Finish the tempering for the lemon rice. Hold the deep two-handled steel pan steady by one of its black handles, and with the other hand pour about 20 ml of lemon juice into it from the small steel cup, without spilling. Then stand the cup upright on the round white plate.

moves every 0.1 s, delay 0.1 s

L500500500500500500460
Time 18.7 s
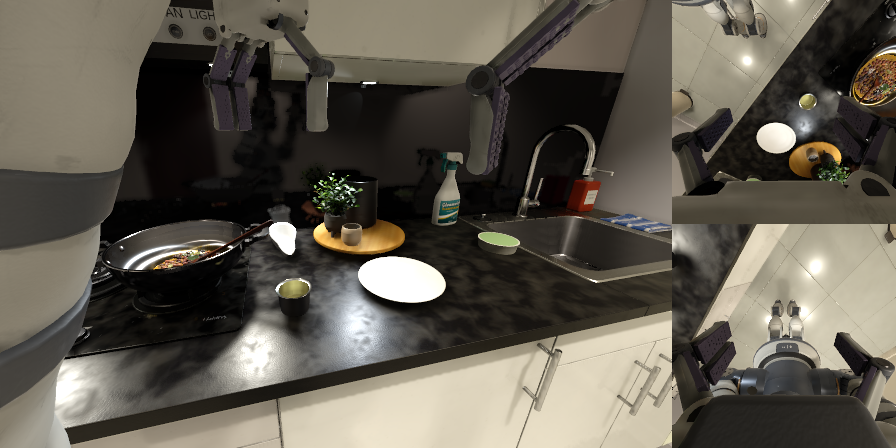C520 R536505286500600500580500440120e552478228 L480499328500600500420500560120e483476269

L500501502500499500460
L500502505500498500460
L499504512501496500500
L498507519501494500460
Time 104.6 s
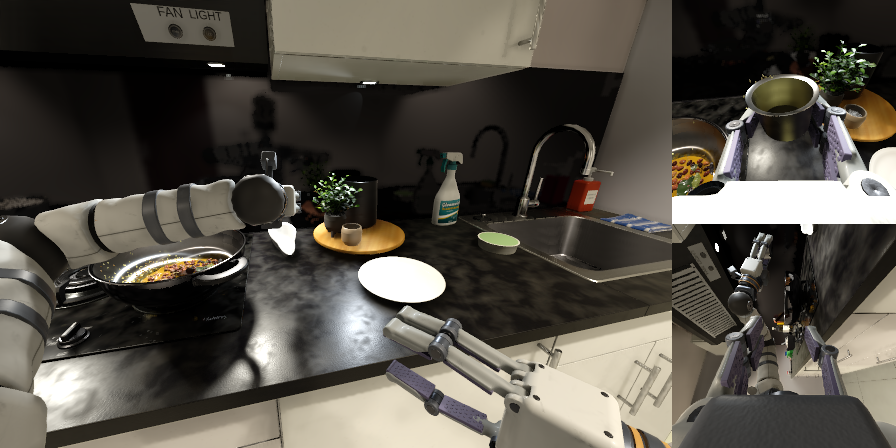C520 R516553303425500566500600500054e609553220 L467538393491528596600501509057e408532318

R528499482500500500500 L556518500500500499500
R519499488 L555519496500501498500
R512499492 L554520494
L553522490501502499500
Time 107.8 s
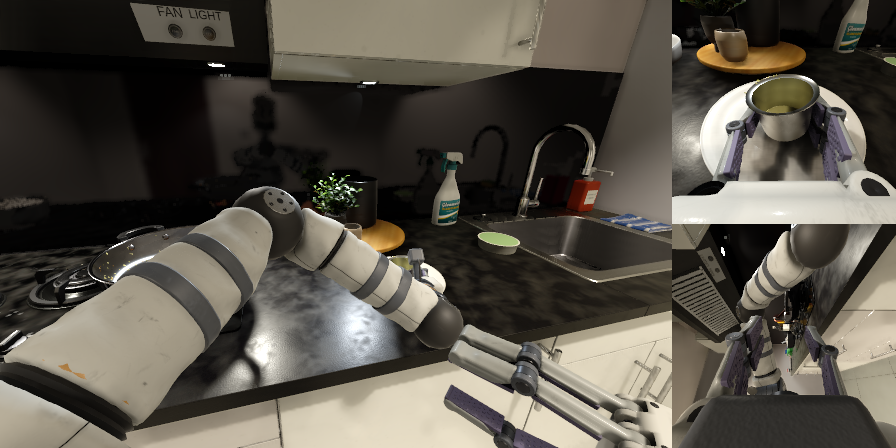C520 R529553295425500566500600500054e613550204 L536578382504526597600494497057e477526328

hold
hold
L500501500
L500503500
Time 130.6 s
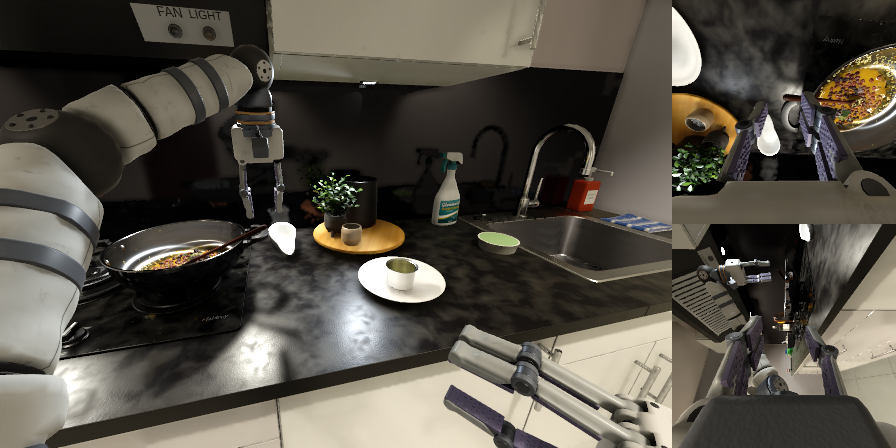C520 R529552295425500566500600500054e613550204 L463534378496599514405500470042e430506320

L501500499
hold
hold
hold
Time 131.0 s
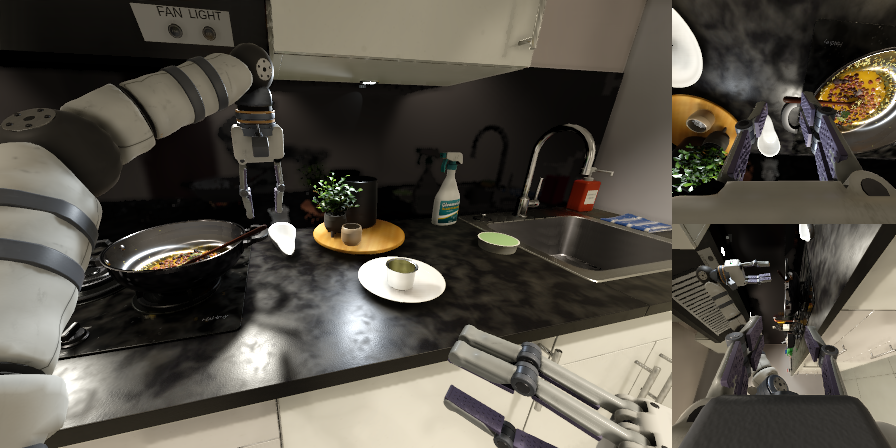C520 R529552295425500566500600500054e613550204 L463534377496599513405500470042e430506319

hold
hold
hold
hold
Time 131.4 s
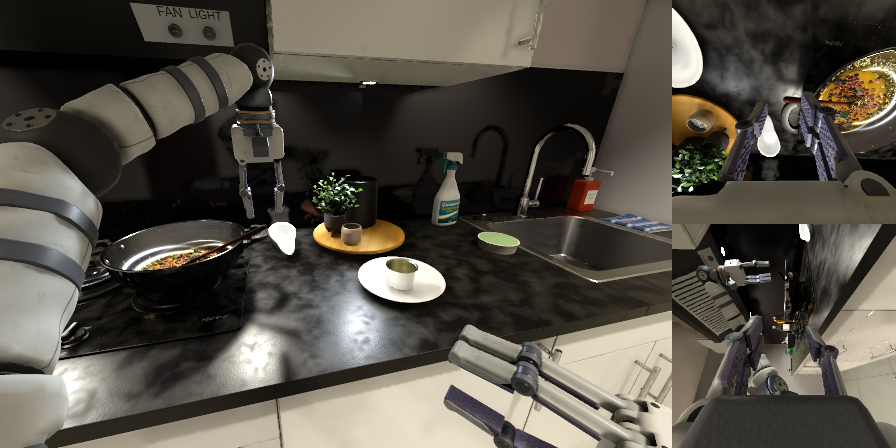C520 R529552295425500566500600500054e613550204 L463534377496599513405500470042e430506319

hold
hold
hold
hold
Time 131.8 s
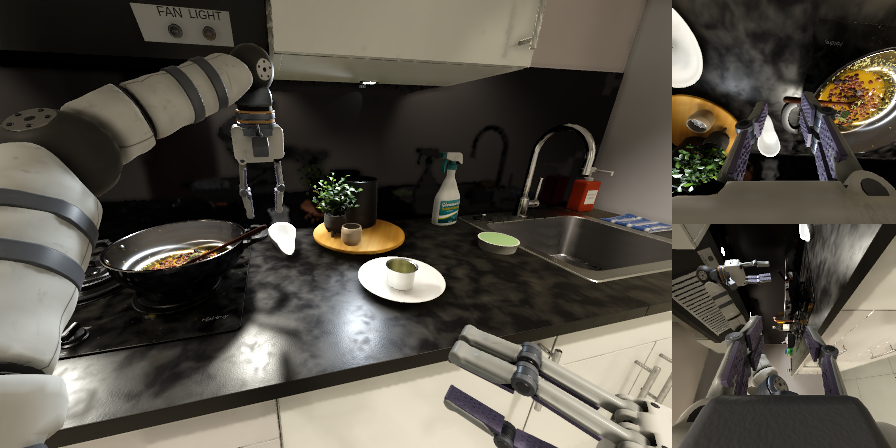C520 R529552295425500566500600500054e613550204 L463534377496599513405500470042e430506319

hold
hold
hold
hold
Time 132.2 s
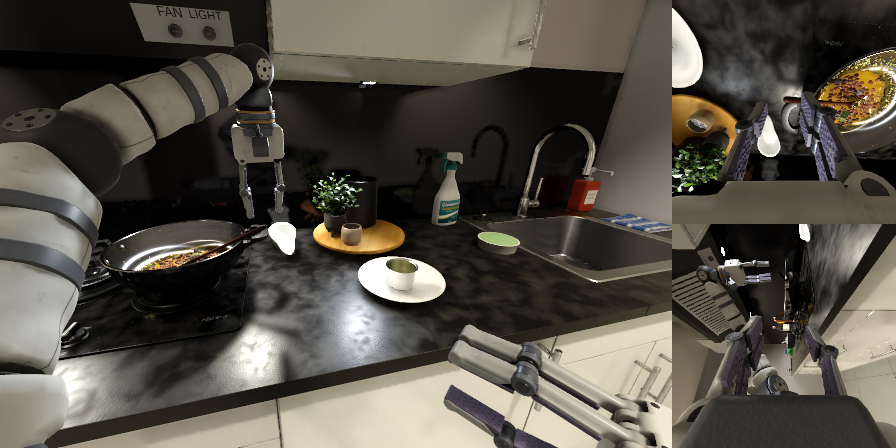C520 R529552295425500566500600500054e613550204 L463534377496599513405500470042e430506319

hold
hold
hold
hold
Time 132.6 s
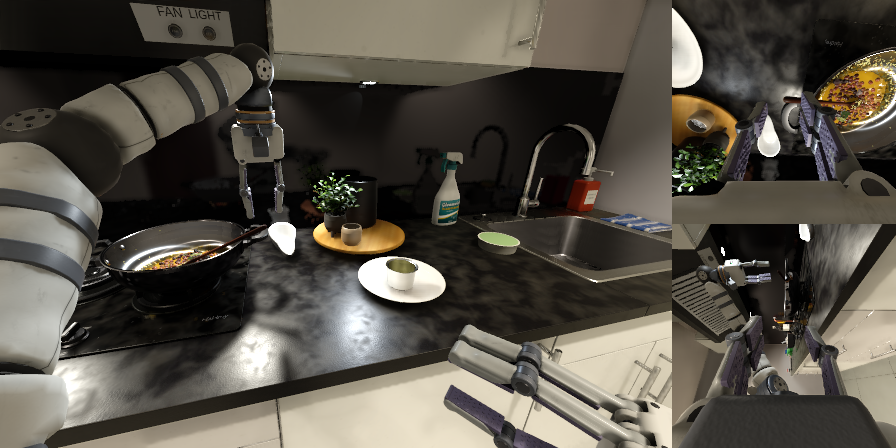C520 R529552295425500566500600500054e613550204 L463534377496599513405500470042e430506319

hold
hold
hold
hold
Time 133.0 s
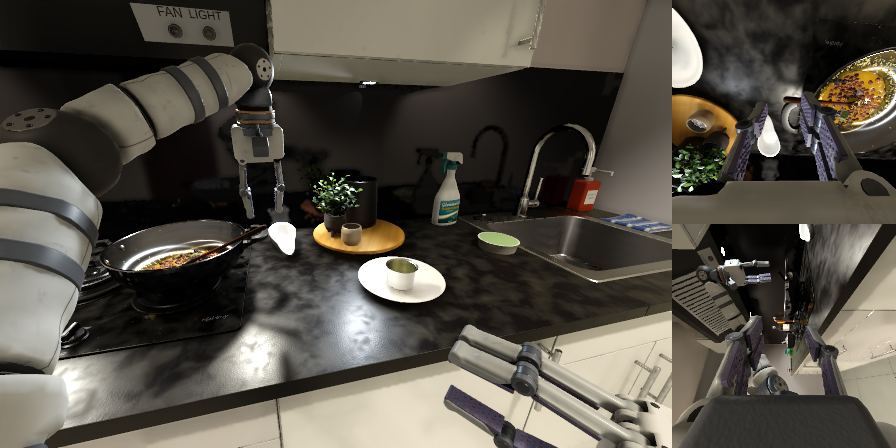C520 R529552295425500566500600500054e613550204 L463534377496599513405500470042e430506319

hold
hold
hold
hold
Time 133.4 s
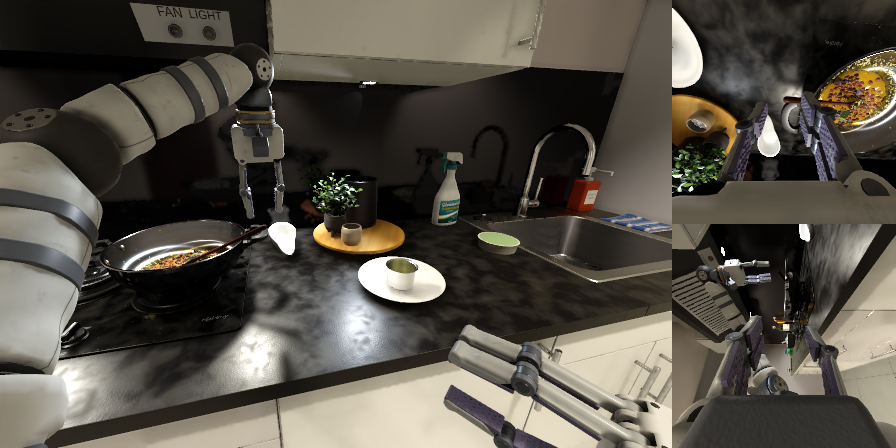C520 R529552295425500566500600500054e613550204 L463534377496599513405500470042e430506319

hold
hold
hold
hold
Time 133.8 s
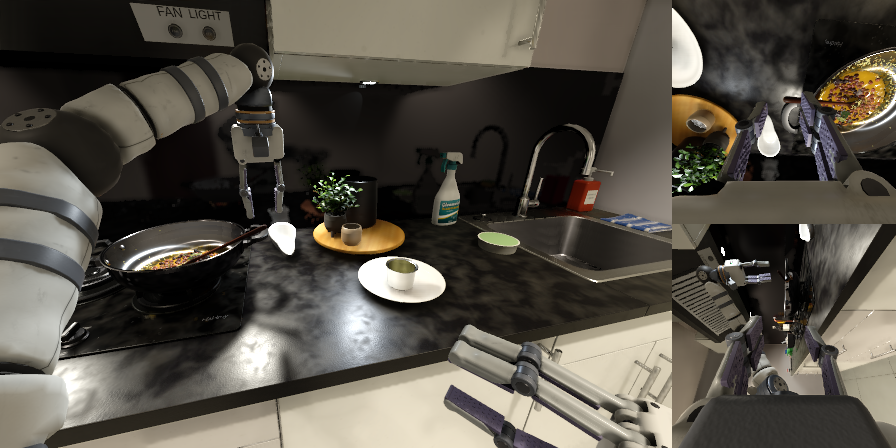C520 R529552295425500566500600500054e613550204 L463534377496599513405500470042e430506319

hold
hold
hold
hold
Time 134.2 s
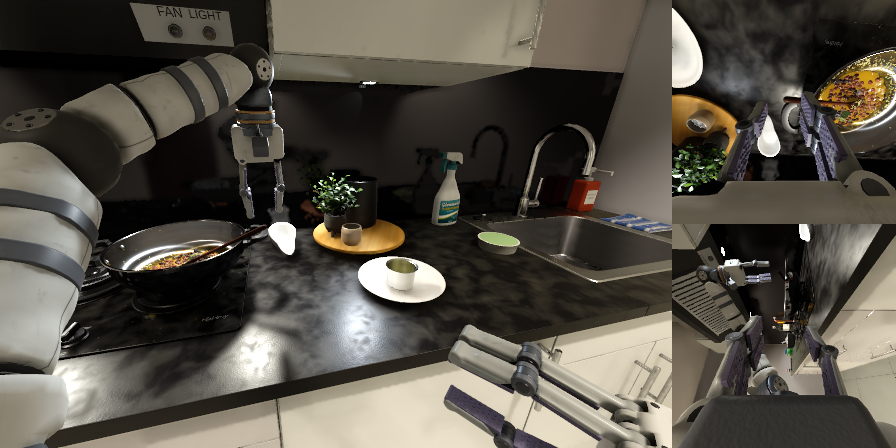C520 R529552295425500566500600500054e613550204 L463534377496599513405500470042e430506319

hold
hold
hold
hold
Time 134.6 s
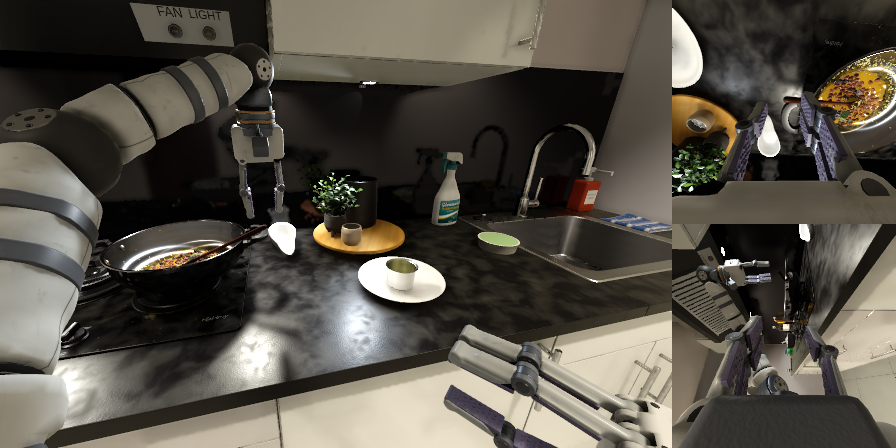C520 R529552295425500566500600500054e613550204 L463534377496599513405500470042e430506319

hold
hold
hold
hold
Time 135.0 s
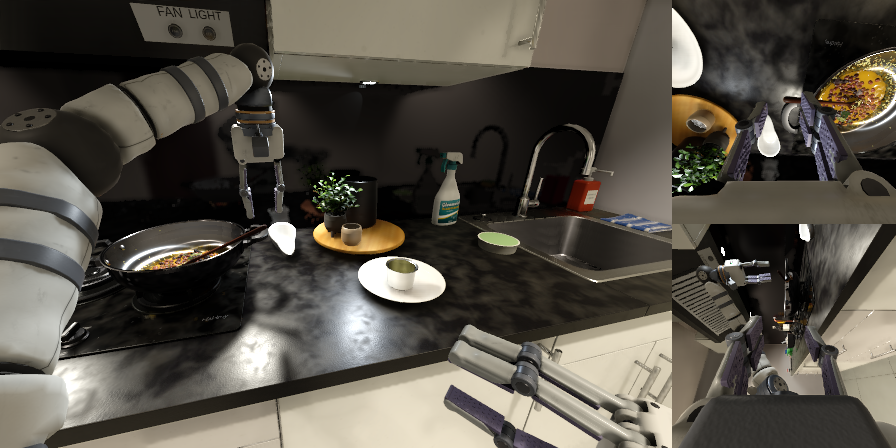C520 R529552295425500566500600500054e613550204 L463534377496599513405500470042e430506319

hold
hold
hold
hold
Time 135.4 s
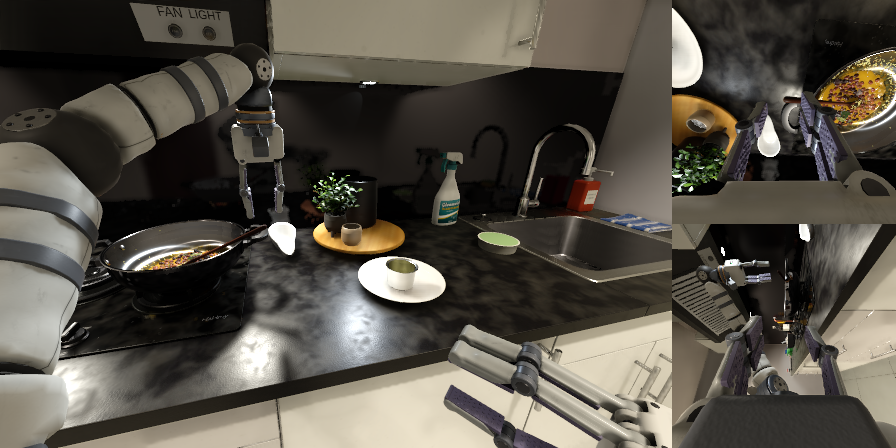C520 R529552295425500566500600500054e613550204 L463534377496599513405500470042e430506319

hold
hold
hold
hold
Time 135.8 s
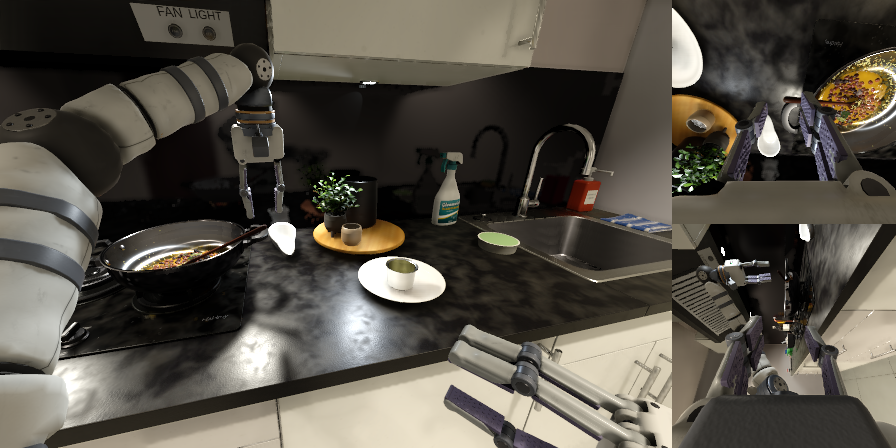C520 R529552295425500566500600500054e613550204 L463534377496599513405500470042e430506319

hold
hold
hold
hold
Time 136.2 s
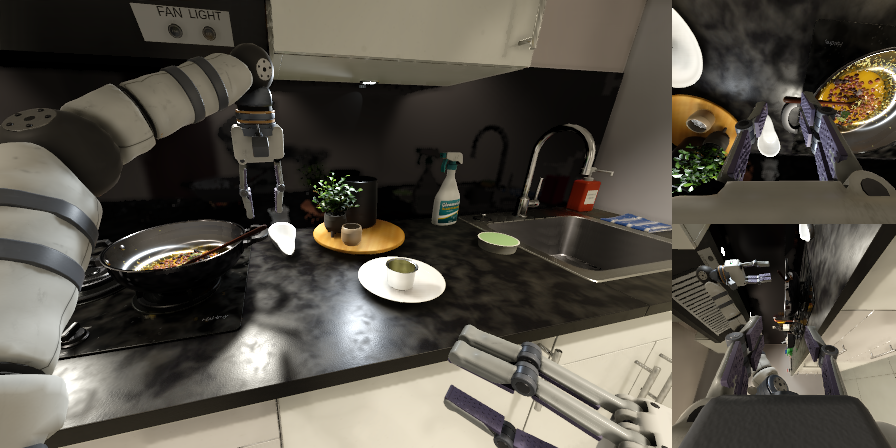C520 R529552295425500566500600500054e613550204 L463534377496599513405500470042e430506319

hold
hold
hold
hold
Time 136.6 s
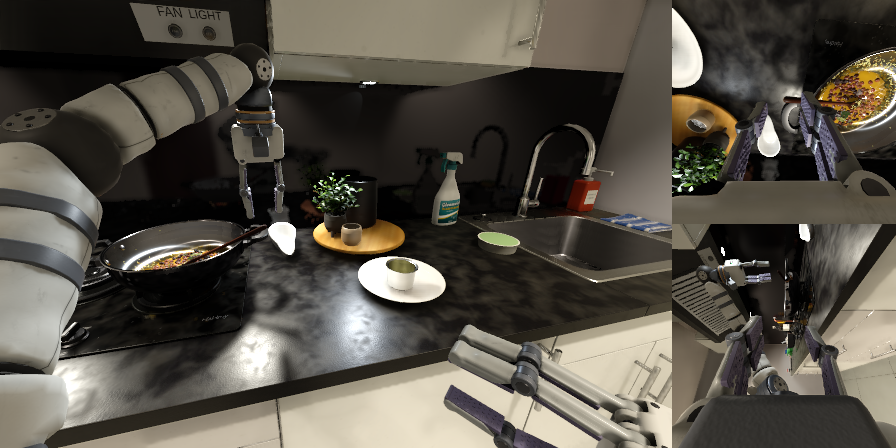C520 R529552295425500566500600500054e613550204 L463534377496599513405500470042e430506319

hold
hold
hold
hold
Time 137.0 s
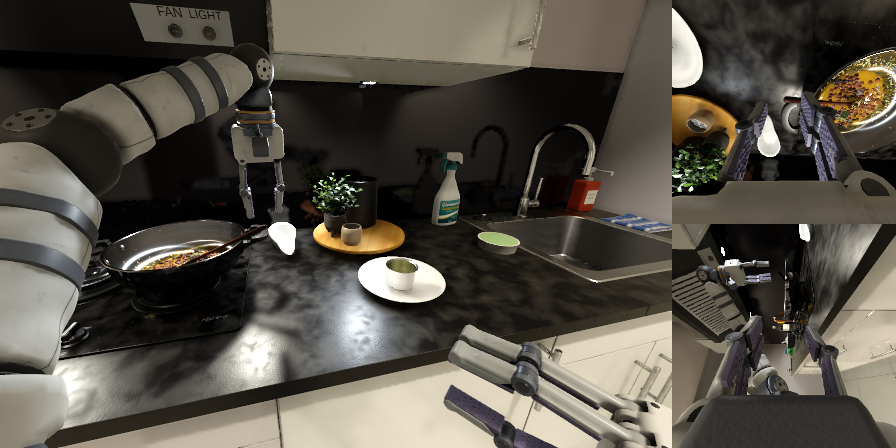C520 R529552295425500566500600500054e613550204 L463534377496599513405500470042e430506319

hold
hold
hold
hold
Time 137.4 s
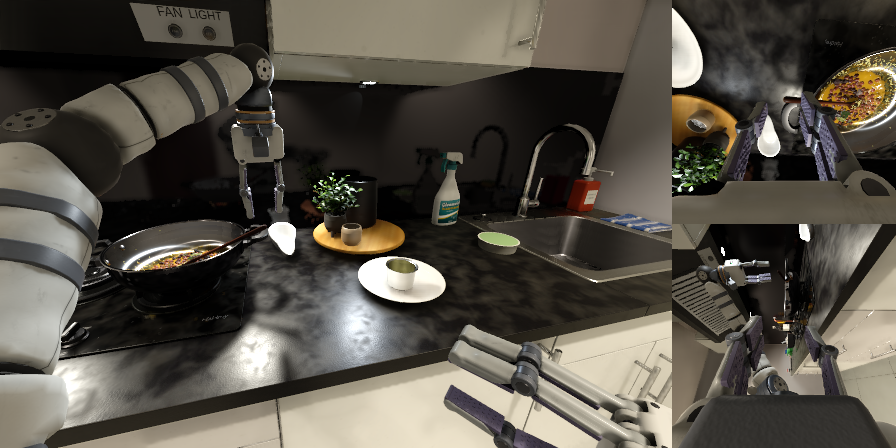C520 R529552295425500566500600500054e613550204 L463534377496599513405500470042e430506319

hold
hold
hold
hold
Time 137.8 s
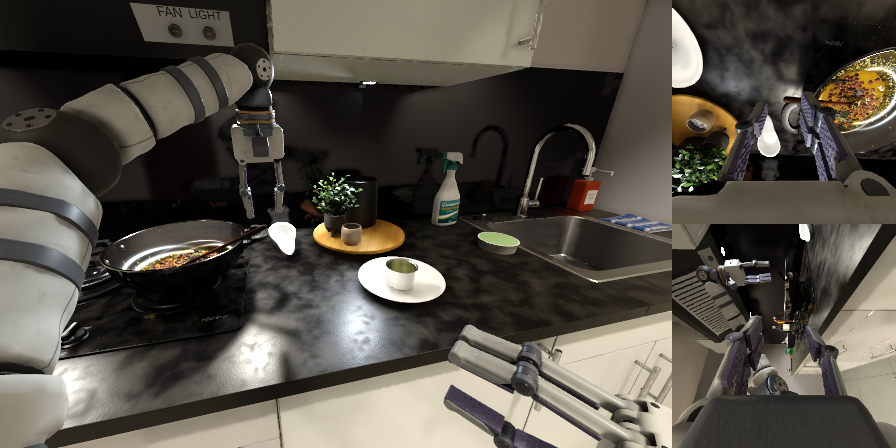C520 R529552295425500566500600500054e613550204 L463534377496599513405500470042e430506319

hold
hold
hold
hold
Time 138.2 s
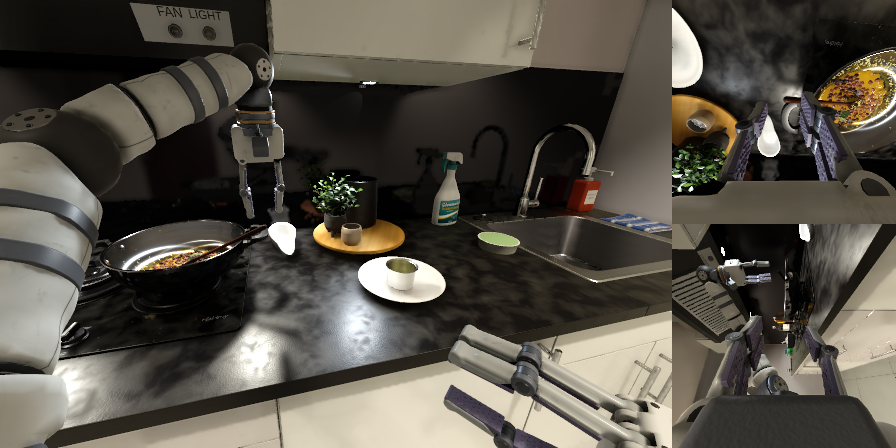C520 R529552295425500566500600500054e613550204 L463534377496599513405500470042e430506319

hold
hold
hold
hold
